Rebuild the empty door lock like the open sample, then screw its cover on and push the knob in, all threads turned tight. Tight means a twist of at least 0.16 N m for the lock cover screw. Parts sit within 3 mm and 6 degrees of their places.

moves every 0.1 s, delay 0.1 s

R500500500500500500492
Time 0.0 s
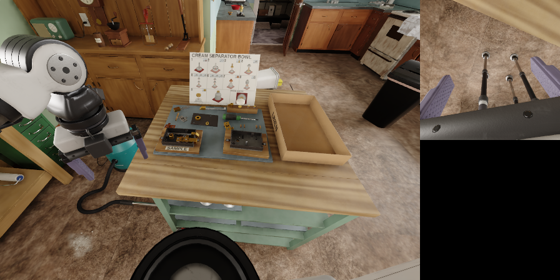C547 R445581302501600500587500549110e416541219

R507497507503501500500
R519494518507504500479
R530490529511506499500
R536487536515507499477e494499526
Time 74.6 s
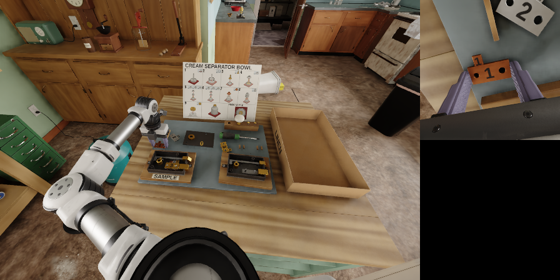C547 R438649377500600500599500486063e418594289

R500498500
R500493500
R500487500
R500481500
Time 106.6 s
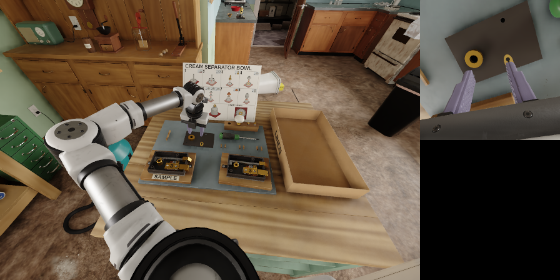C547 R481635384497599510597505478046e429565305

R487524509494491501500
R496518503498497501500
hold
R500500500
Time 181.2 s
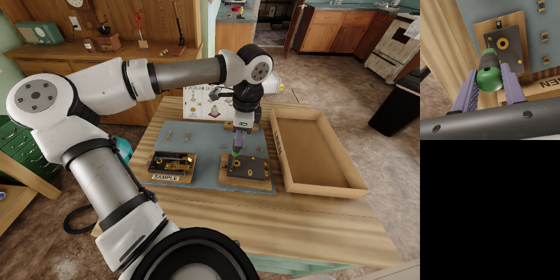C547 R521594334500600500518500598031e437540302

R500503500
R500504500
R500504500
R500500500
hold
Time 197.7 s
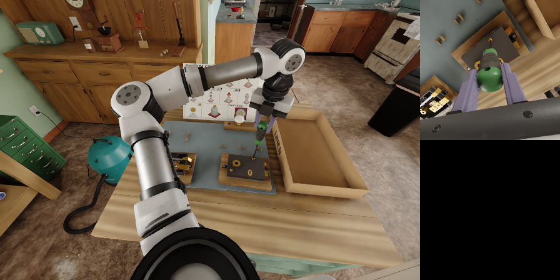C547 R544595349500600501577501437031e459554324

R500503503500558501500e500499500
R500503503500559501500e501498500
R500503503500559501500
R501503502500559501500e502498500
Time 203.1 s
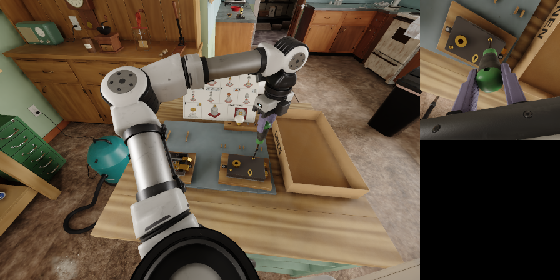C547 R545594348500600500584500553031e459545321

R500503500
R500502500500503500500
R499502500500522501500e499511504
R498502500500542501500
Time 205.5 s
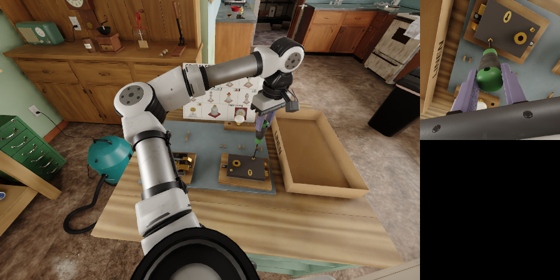C547 R545595350501600500410501457031e460555324

R502502500500530500500
R501502500500530500500
R501502500500530500500
R501502499500530500500
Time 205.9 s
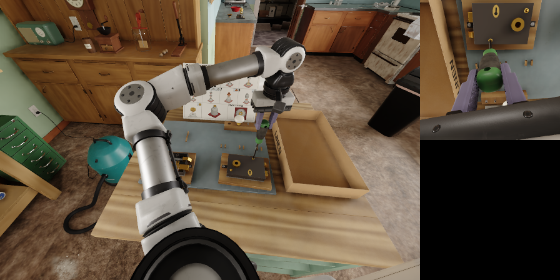C547 R545595350500600500400500500031e460554324

R502502499500530500500e502497500
R502502499500530501500e500490497
R501502499500530500500
R501502499500529500500
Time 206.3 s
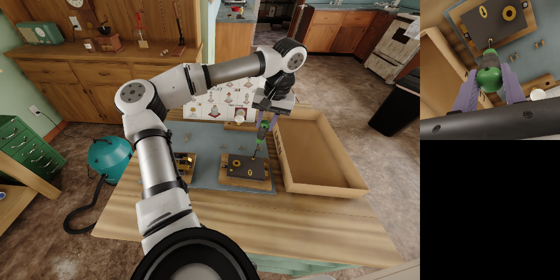C547 R546595350500600500409500542031e461553325

R501502499500522500500
R501502499500515500500
R501502499500512500500
R500502500500512500500
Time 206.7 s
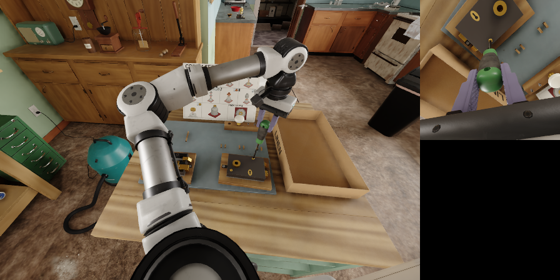C547 R546595350500600500425500566031e461555325

R500500501500497500500
hold
R500500500
hold
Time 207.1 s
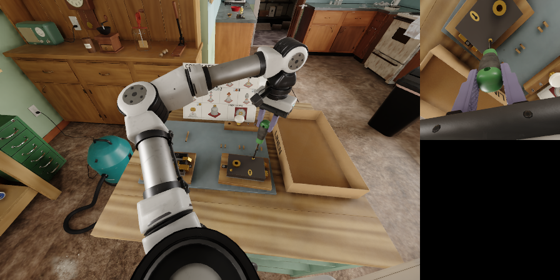C547 R546595350500600500424500565031e461555325

hold
R500497500
R500494500
R500492500
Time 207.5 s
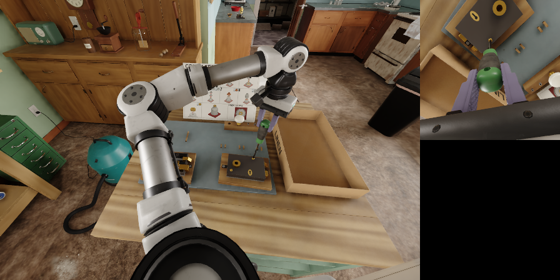C547 R546594350500600500424500565031e461554325

R500491501500499500500
R499492505500492498500
R498494510499484496500
R497496516498477494500
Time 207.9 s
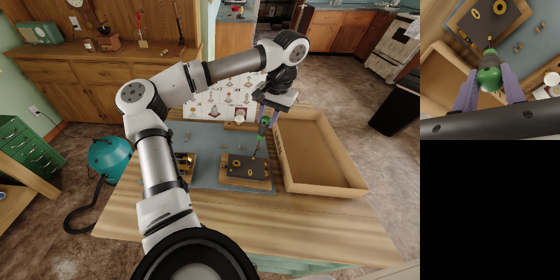C547 R545591351502600500419501559031e461553325

R496498519498472493500
R496499520497469493500
R495499521496469493500
R496500521495469493500
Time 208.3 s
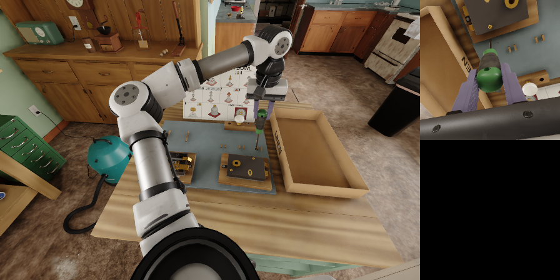C547 R544590359512599499403512520031e458553323

R496501521495469493500
R496501520494469493500
R496502520493470492500
R496503520492470493500
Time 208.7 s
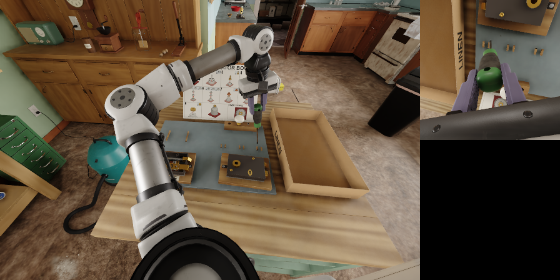C547 R542590368523597498406521473031e455555323

R496503520491470493500
R497504520490470493500
R497505520489471493500
R497506519489471493500
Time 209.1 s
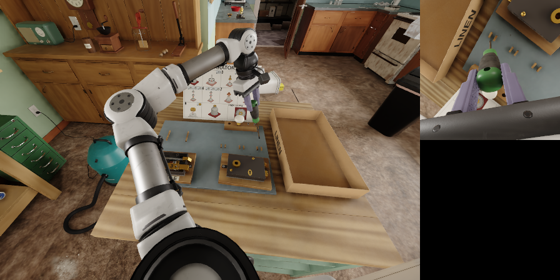C547 R541592377534594497430523433031e454558322

R497506519488471494500
R496509519487471494500
R497512519487473494500
R497517517488476494500
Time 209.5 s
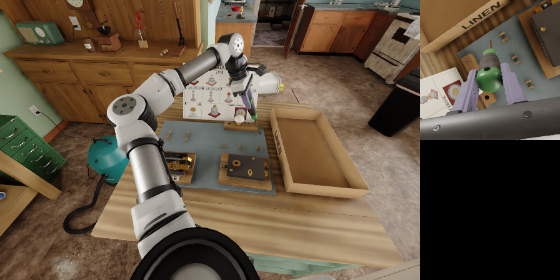C547 R540596385544590496467512406031e453561323

R498521513490481495500
R498524508494488497500
R499526504497495499500
R500526501
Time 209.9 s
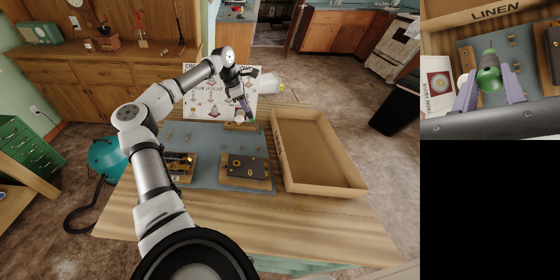C547 R539605390550587496491501400031e452567324

R500523500
R500514500500500500500
hold
hold
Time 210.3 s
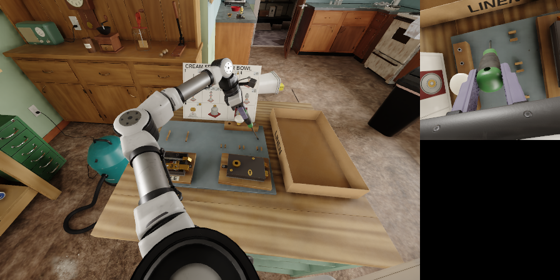C547 R539613390550587496491500400031e452572324

hold
R497501500500500500509
R494504500
R488508501e493501496
R483513501
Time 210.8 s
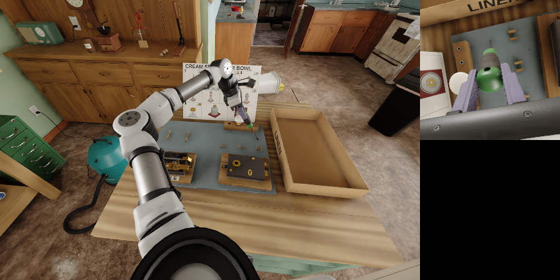C547 R538613390550586496491500400031e451572323

R479518502500500500509
R477523502
R477527502
R479531502
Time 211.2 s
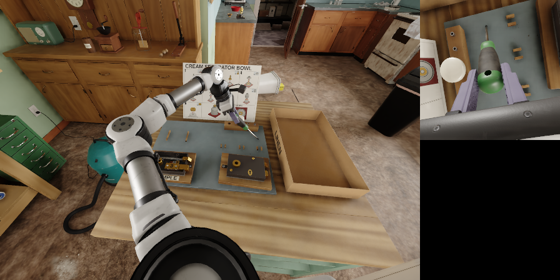C547 R529621391550586496491500400032e446575321

R481532502500500501500
R484532501
R488530501
R491528501
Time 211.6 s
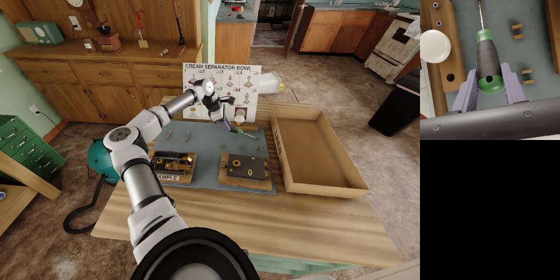C547 R521634391550587496491500400032e443582318

R494523501
R496518500
R498512500
R499507500
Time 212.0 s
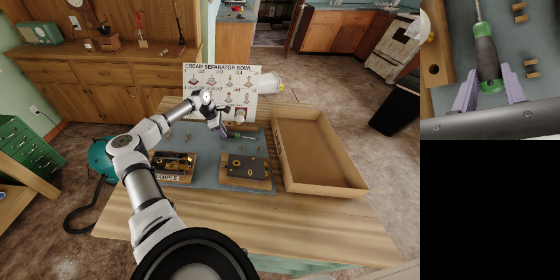C547 R518644392550587496491500400032e442588317

R500503500
hold
hold
R500500500500500500511
hold
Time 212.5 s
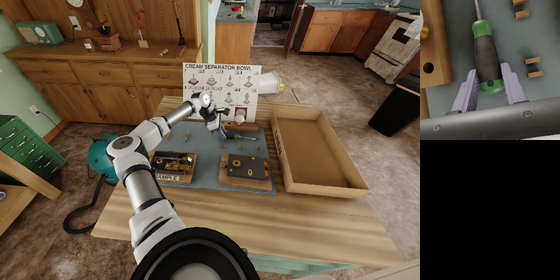C547 R518646392550587496491500400032e442589317

hold
hold
R500499500
R500494500
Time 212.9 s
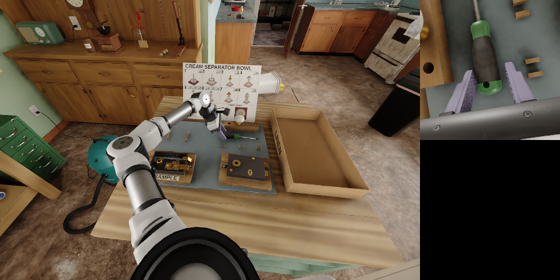C547 R518646392550587496491500400043e442589317

R500487500
R500478500
R501471501500499500500
R502465502500495502500
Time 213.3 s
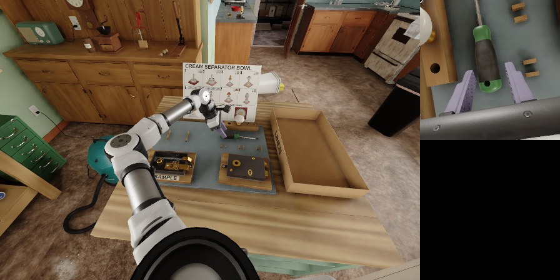C547 R518641392550587496491500400043e442586317

R504463505500489504506
R508471509500481506500
R511483513501475507510
R513492515503472506500
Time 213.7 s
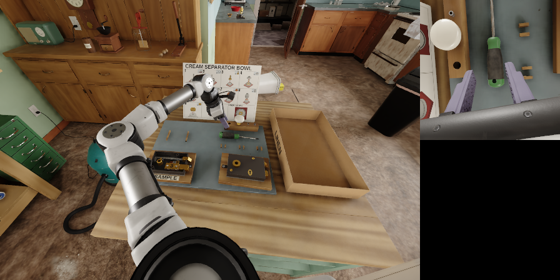C547 R520627394545589504508500400048e442575318

R513495515504471505504
R512496515504470503500
R512497515505470502505
R512497514506470501500
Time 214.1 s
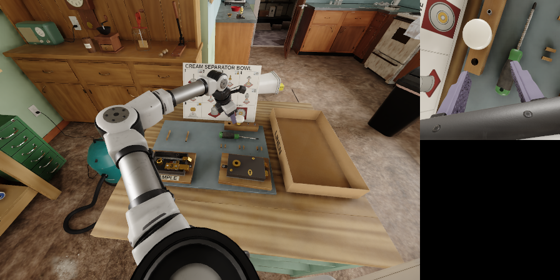C547 R525624400531592524548507412057e446565320

R512496514506470499504
R513497513503470498500
R513498512498470498500
R512500510489472498500
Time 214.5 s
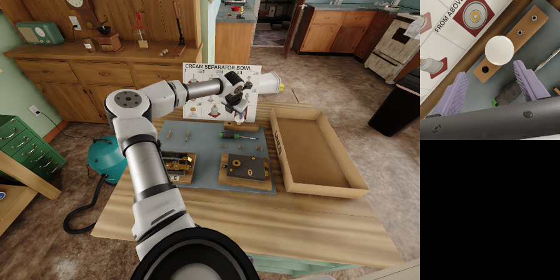C547 R531623406516590541581512442066e454557323

R511502507482474499500
R510505503476477500500
R509506500475481501500
R507510499479486501500
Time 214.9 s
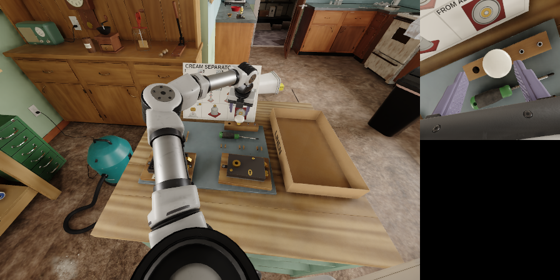C547 R535624410504597522597502476066e473558330

R504512500486491502500
R501509500493495501500
hold
hold
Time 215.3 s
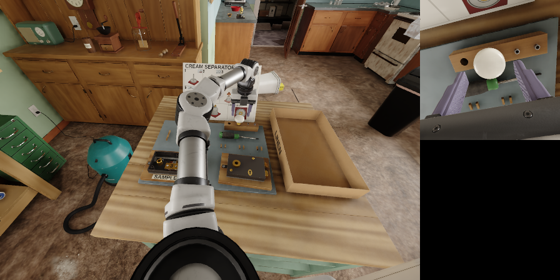C547 R538628409500600500600500491066e488565334

hold
R500503502
R500506503
R500510502
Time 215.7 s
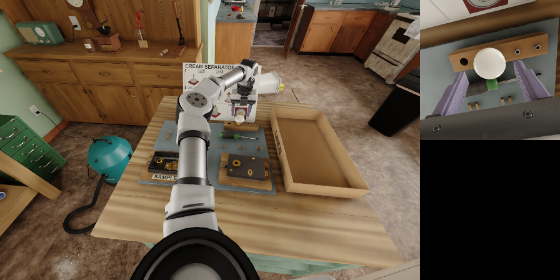C547 R537628410500600500600500491066e488565334

R500514501
R501515500
R501512500
R500508500
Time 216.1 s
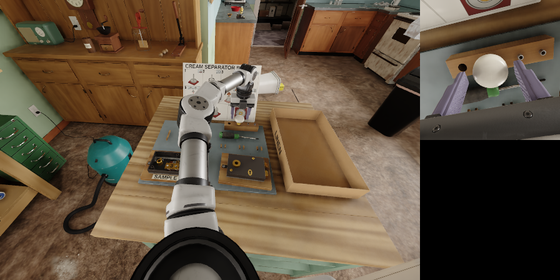C547 R538634410500600500600500491066e489568334

R500505500
hold
hold
R500500500500500500460
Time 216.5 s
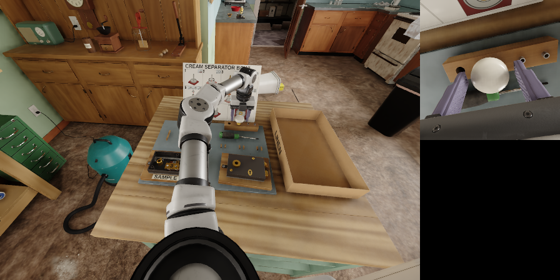C547 R538636410500600500600500491066e489569334

R500500500500500500460
R500500500500500500460
R500500500500500500460
R500500500500500500460
R500500500500500500490
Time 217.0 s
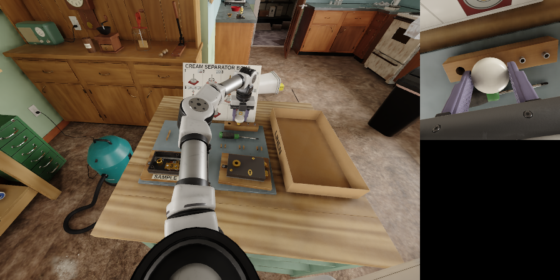C547 R538636410500600500600500491049e489569334

R500500500500500500490
R500500500500500500490
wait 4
R500497500
R500493500
R500488500
R500484500
R500480500
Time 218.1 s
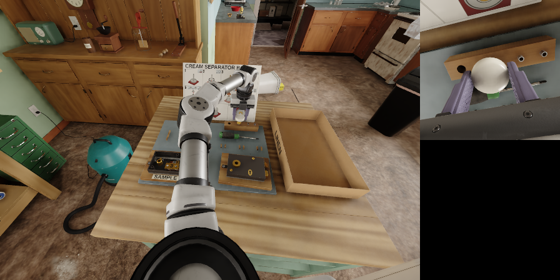C547 R538634410500600500600500491049e489568334

R500477498
R498475490
R496475479500501500500
R494483464
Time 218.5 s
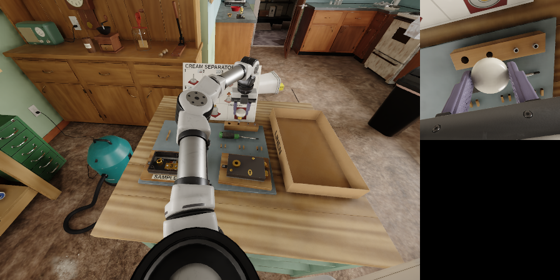C547 R537624408500600500600500491049e487563333

R492492451499501500500
R491497445499502500500
R491498445
R491498444499502500500
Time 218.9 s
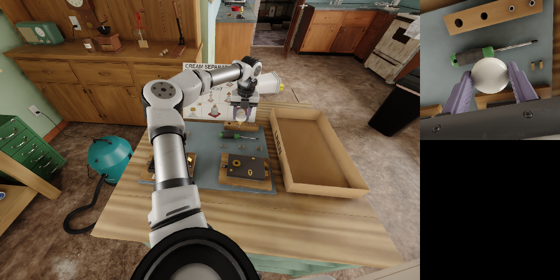C547 R534619390500600501599500489049e468554328

R491498444
R491499445499502500500e467498483
R491498445e468502483
R491498445499501500500e473497482
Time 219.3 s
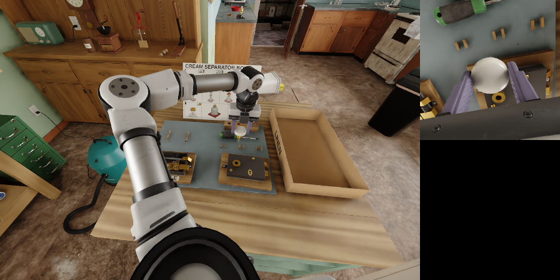C547 R530619366500600501599500486049e453549320

R492499448499501500500
R494505461
R496511475500501500500
R499509488
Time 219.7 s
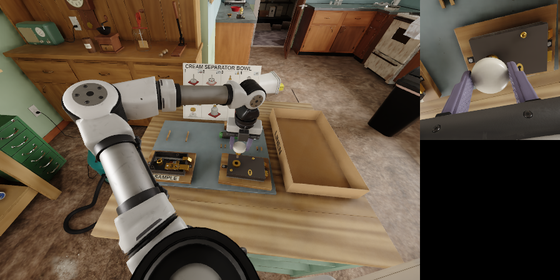C547 R527619345500600500599500485049e443548312

hold
R500500500
hold
hold
hold
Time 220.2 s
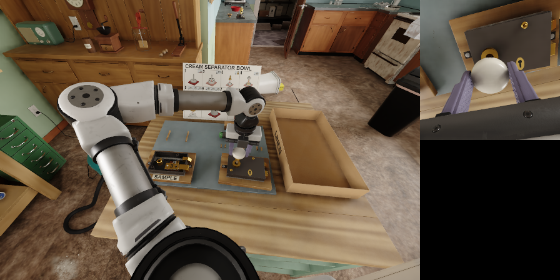C547 R526622342500600500599500484049e442548312

hold
R500500501
R500502501
R500504500
R500504500
R500505500
